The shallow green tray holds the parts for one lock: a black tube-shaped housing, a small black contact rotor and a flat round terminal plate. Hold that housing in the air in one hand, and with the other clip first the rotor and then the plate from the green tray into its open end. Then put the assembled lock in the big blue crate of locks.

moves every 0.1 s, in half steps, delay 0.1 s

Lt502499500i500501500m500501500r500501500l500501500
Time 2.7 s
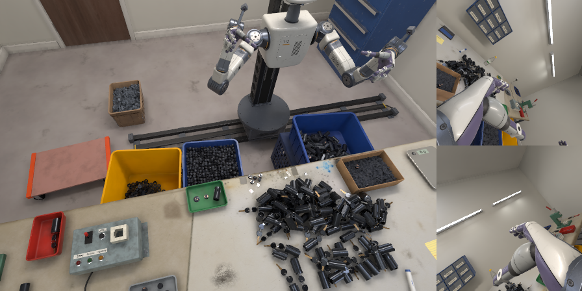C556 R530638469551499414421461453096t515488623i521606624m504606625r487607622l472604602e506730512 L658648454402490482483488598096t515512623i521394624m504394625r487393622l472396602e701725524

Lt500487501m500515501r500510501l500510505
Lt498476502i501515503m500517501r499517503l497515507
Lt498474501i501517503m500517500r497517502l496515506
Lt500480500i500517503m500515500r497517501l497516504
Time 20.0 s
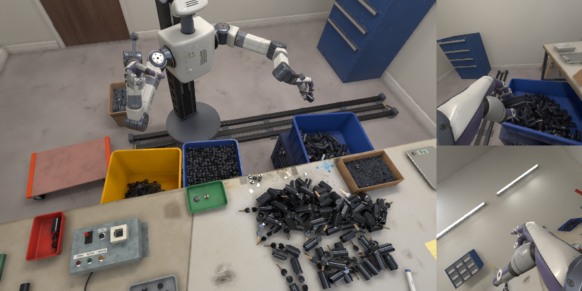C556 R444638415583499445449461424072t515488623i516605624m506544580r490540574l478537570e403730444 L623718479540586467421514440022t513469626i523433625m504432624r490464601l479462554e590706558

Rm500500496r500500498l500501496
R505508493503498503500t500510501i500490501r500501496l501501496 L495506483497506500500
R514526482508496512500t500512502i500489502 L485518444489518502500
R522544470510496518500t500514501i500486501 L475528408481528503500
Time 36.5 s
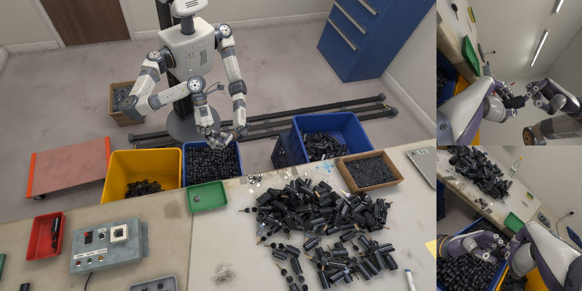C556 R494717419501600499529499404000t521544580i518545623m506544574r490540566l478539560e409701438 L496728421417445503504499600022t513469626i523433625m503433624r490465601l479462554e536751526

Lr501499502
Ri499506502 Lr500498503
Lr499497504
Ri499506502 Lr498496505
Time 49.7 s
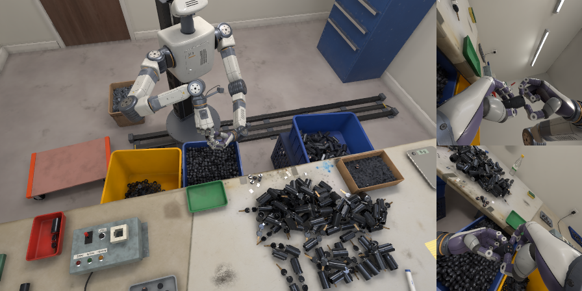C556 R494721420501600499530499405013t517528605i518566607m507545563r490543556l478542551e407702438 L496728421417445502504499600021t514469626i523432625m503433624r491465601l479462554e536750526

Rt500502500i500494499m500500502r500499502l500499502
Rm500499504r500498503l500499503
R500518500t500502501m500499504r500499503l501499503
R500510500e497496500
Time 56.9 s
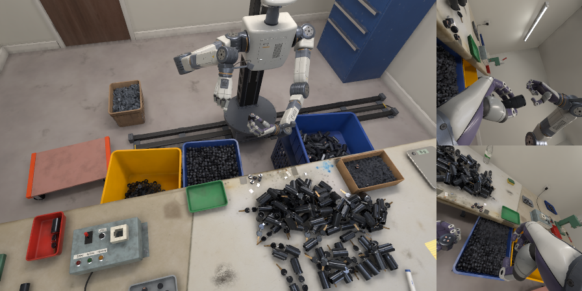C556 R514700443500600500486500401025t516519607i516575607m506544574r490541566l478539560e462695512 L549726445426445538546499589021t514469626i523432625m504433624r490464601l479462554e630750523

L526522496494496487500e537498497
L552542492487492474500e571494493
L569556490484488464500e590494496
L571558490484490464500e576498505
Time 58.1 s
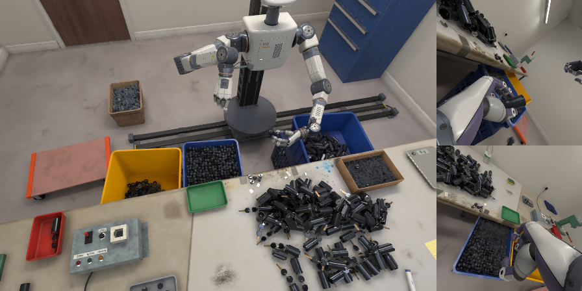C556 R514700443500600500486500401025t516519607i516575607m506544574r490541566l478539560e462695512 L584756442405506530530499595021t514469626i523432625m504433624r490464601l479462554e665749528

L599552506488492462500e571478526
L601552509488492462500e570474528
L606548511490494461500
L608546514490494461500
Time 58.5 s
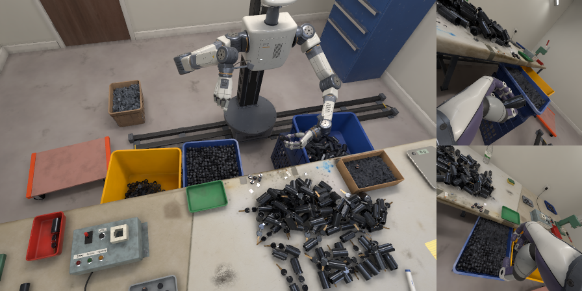C556 R514700443500600500486500401025t516519607i516575607m506544574r490541566l478539560e462695512 L604768443408533523524499597021t514469626i523432625m504433624r490464601l479462554e679745533

L605540516490494461500
L609538521490494461500
L612524524491494463500e565460541
L615512527492494461500
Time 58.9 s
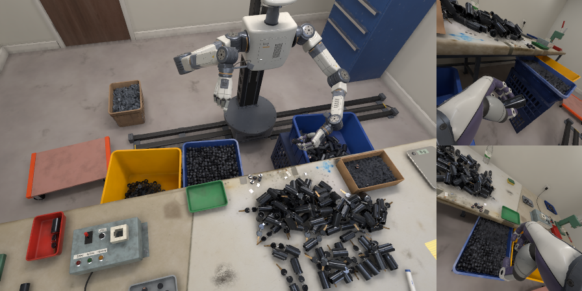C556 R514700443500600500486500401025t516519607i516575607m506544574r490541566l478539560e462695512 L625777446420557516520500598021t514469626i523432625m504433624r490464601l479462554e691740540

L615500527492494461500
L610500531494496463500
L610512534495496464500
L606526535495496464500
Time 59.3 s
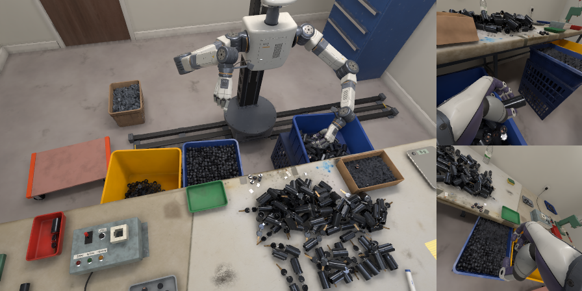C556 R514700443500600500486500401025t516519607i516575607m506544574r490541566l478539560e462695512 L648779452437577510516501599021t514469626i523432625m504433624r490464601l479462554e704731549

L601544536495498467500e531478544
L589550534496498471500
L557538522498498483500
hold
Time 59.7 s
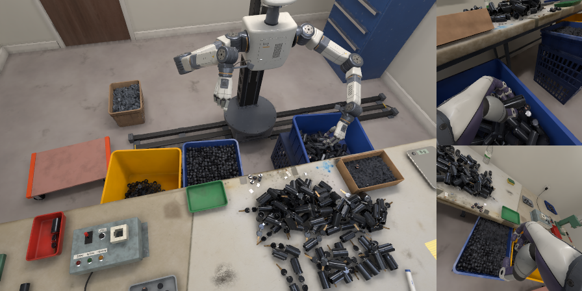C556 R514700443500600500486500401025t516519607i516575607m506544574r490541566l478539560e462695512 L669787459455589506514500599021t514469626i523432625m504433624r490464601l479462554e710727558

L503502500
hold
hold
hold
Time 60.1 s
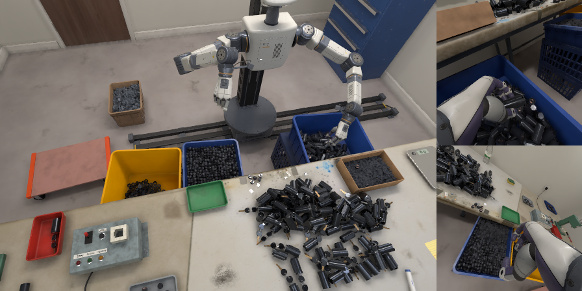C556 R514700443500600500486500401025t516519607i516575607m506544574r490541566l478539560e462695512 L672789460458590505513500599021t514469626i523432625m504433624r490464601l479462554e710727559

L507536499
L513574497
L517600498
L517598495
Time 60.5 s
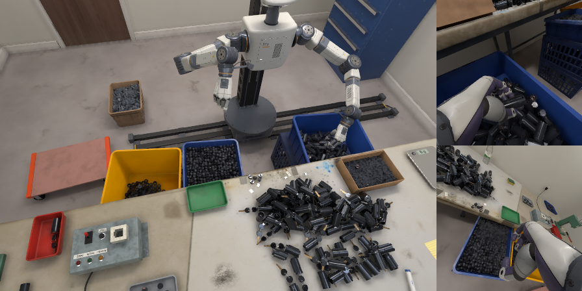C556 R514700443500600500486500401025t516519607i516575607m506544574r490541566l478539560e462695512 L673798460458590506513500599021t514469626i523432625m504433624r490464601l479462554e709730559

L519598497499500499500
L517592498
L510560499e477528486
L504526499
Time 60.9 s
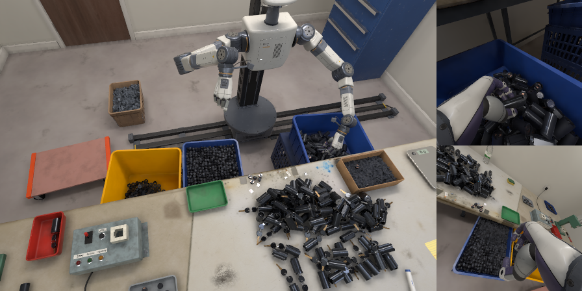C556 R514700443500600500486500401025t516519607i516575607m506544574r490541566l478539560e462695512 L677817459458590506513500599021t514469626i523432625m504433624r490464601l479462554e702741556

L501500499
hold
hold
hold
L501512499503500513500
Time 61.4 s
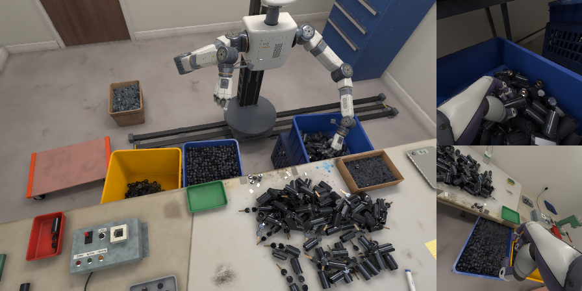C556 R514700443500600500486500401025t516519607i516575607m506544574r490541566l478539560e462695512 L677818459458591505513500599021t514469626i523432625m504433624r490464601l479462554e701742555

L504524499503500524500
L503530500503500524500
L503524500502500514500
L500520500
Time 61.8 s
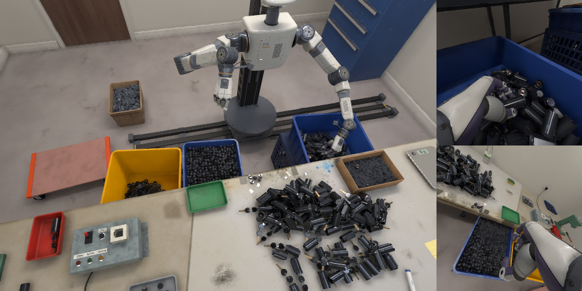C556 R514700443500600500486500401025t516519607i516575607m506544574r490541566l478539560e462695512 L678822459448585507513500599021t514469626i523432625m504433624r490464601l479462554e696747552

L499518501
L499512501
hold
L501500499
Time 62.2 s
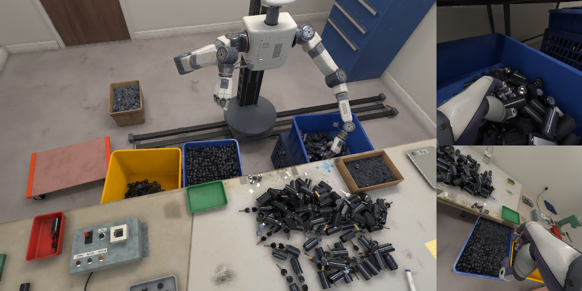C556 R514700443500600500486500401025t516519607i516575607m506544574r490541566l478539560e462695512 L677825459446584507513500599021t514469626i523432625m504433624r490464601l479462554e692749550

hold
hold
L500506500
L500512500
hold
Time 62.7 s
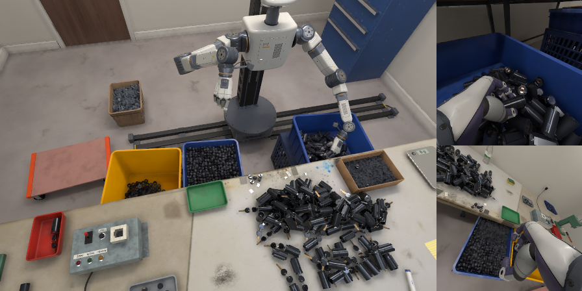C556 R514700443500600500486500401025t516519607i516575607m506544574r490541566l478539560e462695512 L677825459446584507513500599021t514469626i523432625m504433624r490464601l479462554e692749550

L500506500
hold
hold
hold
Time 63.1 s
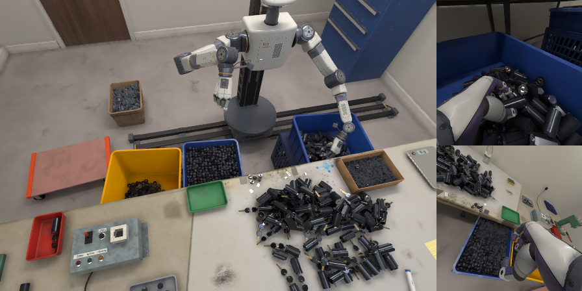C556 R514700443500600500486500401025t516519607i516575607m506544574r490541566l478539560e462695512 L677826459446584507513500599021t514469626i523432625m504432624r490465601l479462554e691750549

hold
Lt502491497i500493500m500493500
Lt504520499i500490500m500491499
Lt507521499i500491499m500491498
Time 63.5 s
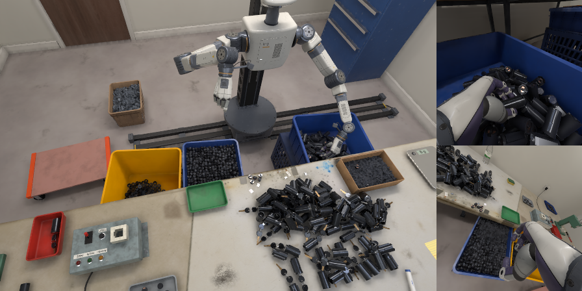C556 R514700443500600500486500401025t516519607i516575607m506544574r490541566l478539560e462695512 L677826459446584507513500599023t514468626i523430625m504430624r490465601l479462554e691750549

Lt505525499i500492499m500491499
Lt498512499i500499500m500497501r501498502
Lt495502500i500503501m500502502r500497503
Lt495496501m500504501r500496504
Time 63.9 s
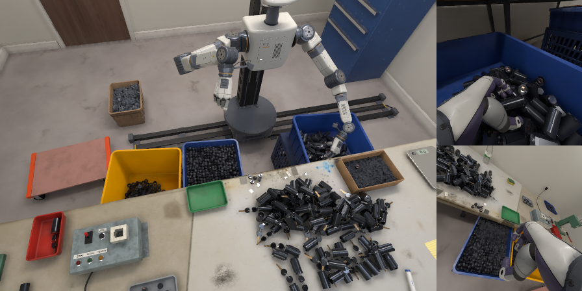C556 R514700443500600500486500401025t516519607i516575607m506544574r490541566l478539560e462695512 L677826459446584507513500599057t519492625i523420625m503419623r490465601l479462554e691750549

Lr499495504
Lt499497500i500501500r499495504
Lm500501500r499496503
Lr500498501
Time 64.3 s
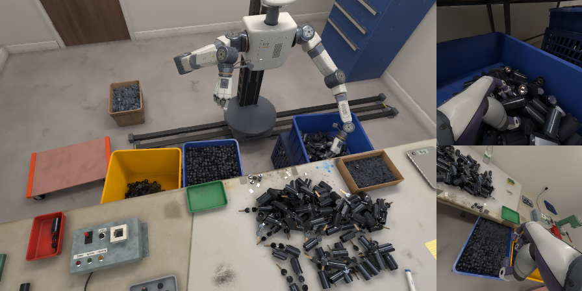C556 R514700443500600500486500401025t516519607i516575607m506544574r490541566l478539560e462695512 L677826459446584507513500599050t515488625i523424625m504423624r490463603l479462554e691750549

Lm500502500r501500500
Lr501502498
Lm500503500r501503498
L500502503m500502500r500503498
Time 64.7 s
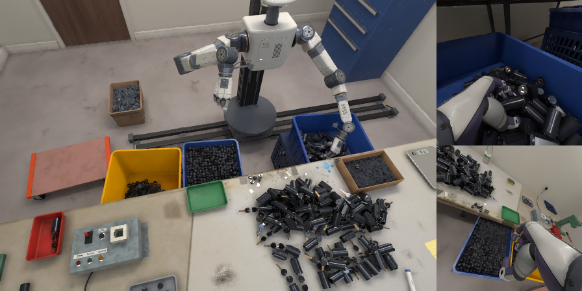C556 R514700443500600500486500401025t516519607i516575607m506544574r490541566l478539560e462695512 L677826459446584507513500599049t515487625i523424625m504424624r491464601l479462554e691750549

L500490500m500499500r499501500
L501472501r499498502
L503448503m500498500r499496504
L504428507r499497502
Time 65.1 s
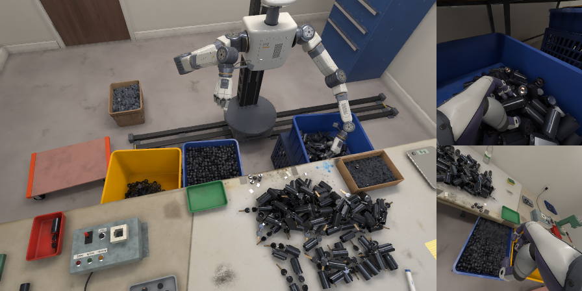C556 R514700443500600500486500401025t516519607i516575607m506544574r490541566l478539560e462695512 L677824459446584507513500599048t515487625i523424625m503424625r490466600l479462554e693749550

L506410510t500498500i499500500r500499500e557450538
L508400515t500497500m500500501r500501499e557442538
L509394516t500496500i499500500e553440539
L507394517t500497499i499500500e545442535
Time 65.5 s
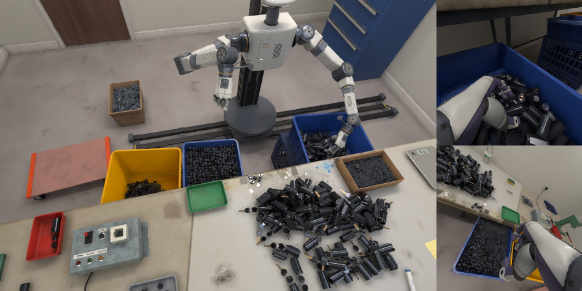C556 R514700443500600500486500401025t516519607i516575607m506544574r490541566l478539560e462695512 L679808461446584507513500599048t515486625i522424625m503423625r490463602l479462554e703740557

L507394517
L509392516
L509394516
L508406515
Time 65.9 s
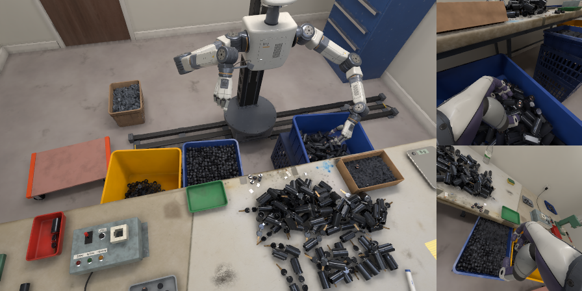C556 R514700443500600500486500401025t516519607i516575607m506544574r490541566l478539560e462695512 L680787464446584507513500599044t515483624i521424625m503423625r490464602l479462554e711729564

L505442509
hold
hold
L499502499
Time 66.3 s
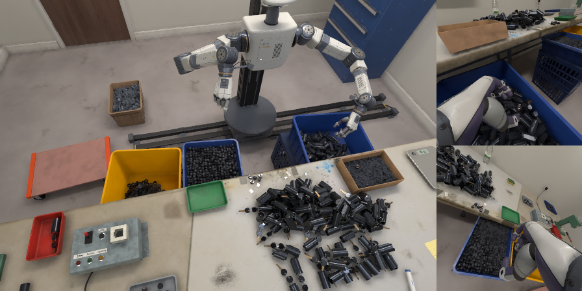C556 R514700443500600500486500401025t516519607i516575607m506544574r490541566l478539560e462695512 L681774466446584507513500599045t515483624i521424625m503423625r490464602l479462554e714724567

hold
hold
hold
L500500500
hold
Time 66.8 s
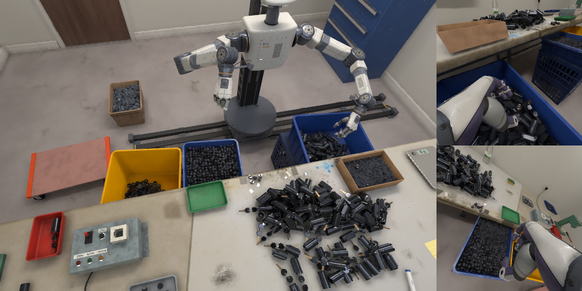C556 R514700443500600500486500401025t516519607i516575607m506544574r490541566l478539560e462695512 L681774466446584507513500599045t515483624i521424625m503423625r490464602l479462554e714724567

hold
hold
hold
hold
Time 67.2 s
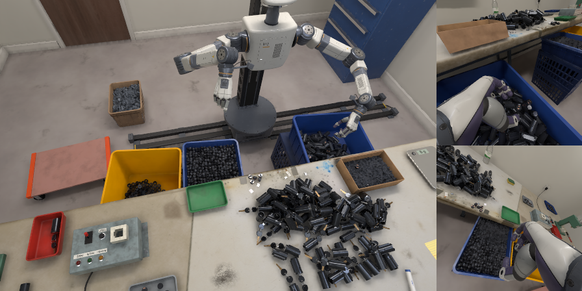C556 R514700443500600500486500401025t516519607i516575607m506544574r490541566l478539560e462695512 L681774466446584507513500599045t515483624i521424625m503423625r490464602l479462554e714724567

hold
hold
hold
hold
hold
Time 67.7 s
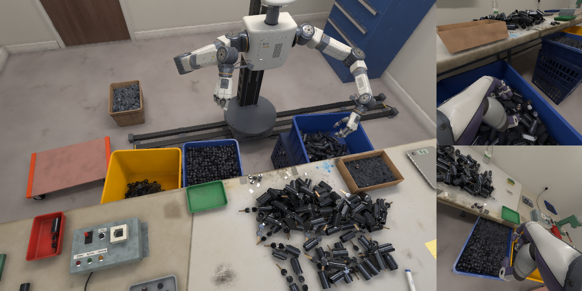C556 R514700443500600500486500401025t516519607i516575607m506544574r490541566l478539560e462695512 L681774466446584507513500599045t515483624i521424625m503423625r490464602l479462554e714724567

hold
hold
hold
hold
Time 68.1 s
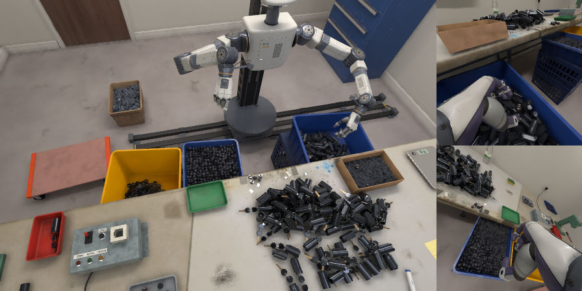C556 R514700443500600500486500401025t516519607i516575607m506544574r490541566l478539560e462695512 L681774466446584507513500599045t515483624i521424625m503423625r490464602l479462554e714724567

hold
hold
hold
hold
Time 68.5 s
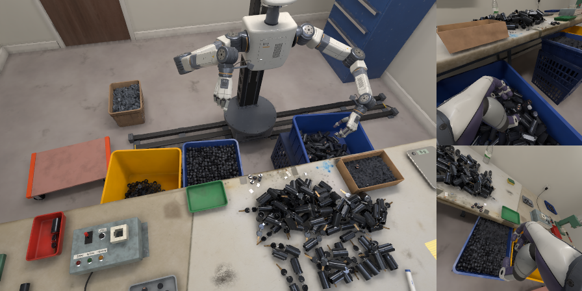C556 R514700443500600500486500401025t516519607i516575607m506544574r490541566l478539560e462695512 L681774466446584507513500599045t515483624i521424625m503423625r490464602l479462554e714724567

hold
hold
hold
hold
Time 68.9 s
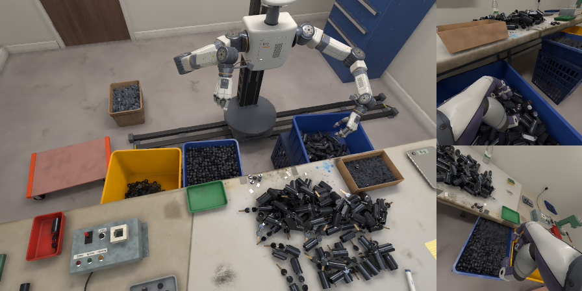C556 R514700443500600500486500401025t516519607i516575607m506544574r490541566l478539560e462695512 L681774466446584507513500599045t515483624i521424625m503423625r490464602l479462554e714724567

hold
hold
hold
hold
hold
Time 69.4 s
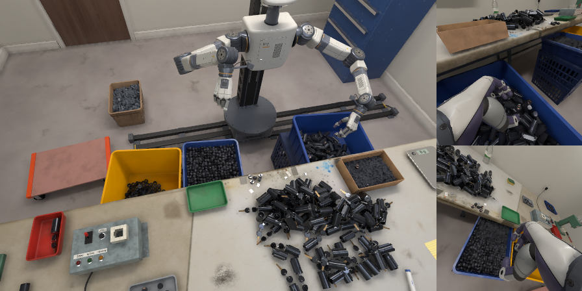C556 R514700443500600500486500401025t516519607i516575607m506544574r490541566l478539560e462695512 L681774466446584507513500599045t515483624i521424625m503423625r490464602l479462554e714724567

hold
hold
hold
hold
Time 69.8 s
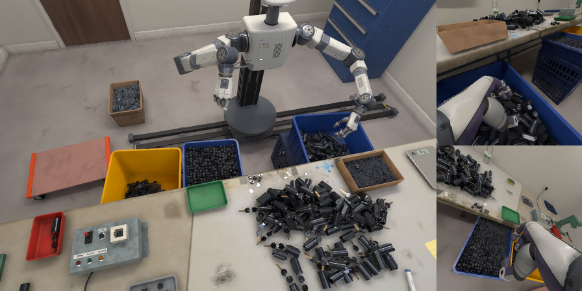C556 R514700443500600500486500401025t516519607i516575607m506544574r490541566l478539560e462695512 L681774466446584507513500599045t515483624i521424625m503423625r490464602l479462554e714724567

hold
hold
hold
hold
